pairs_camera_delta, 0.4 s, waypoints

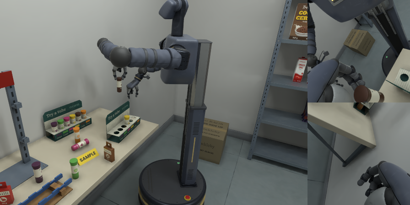R -170 -48 1784, -4 92 39, -79 22 -58, 34, tips 15 13 124, 15 80 125, 7 43 75, -10 40 66, -21 39 59. L -212 -153 1358, -14 91 39, -80 13 -59, 27, tips 15 -25 124, 24 -67 125, 7 -66 125, -10 -43 56, -22 -42 51. Base. Camera 1502, 4 -92 -39

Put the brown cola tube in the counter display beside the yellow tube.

R: position x=+0 y=+0 z=+0 thumb thumb_x=+0 thumb_y=+0 thumb_z=+0 middle middle_x=+0 middle_y=+0 middle_z=-1 ring ring_x=+0 ring_y=+0 ring_z=+0 little little_x=+0 little_y=+0 little_z=+0 | L: position x=+57 y=+57 z=-30 rotation rx=-0.8 ry=+11.1 rz=+4.0 grip=-15 thumb thumb_x=+1 thumb_y=-12 thumb_z=-3 index index_x=-1 index_y=+5 index_z=-1 middle middle_x=+0 middle_y=+7 middle_z=-2 ring ring_x=+0 ring_y=+0 ring_z=+0 little little_x=+0 little_y=+0 little_z=+0 | base forward=+0 left=+0 turn_left=+0.0
